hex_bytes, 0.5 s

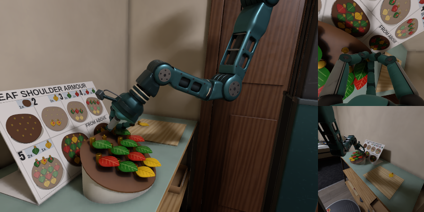R -143 208 614, -52 68 51, 38 -35 86, 4, tips 0 -14 151, 2 1 149, -13 8 151. Base. Camera 356, 1 22 98, 100 -5 0

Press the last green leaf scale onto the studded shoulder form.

86F82E79A800800800FFF80D7FC8157787B678F82984580D800800800
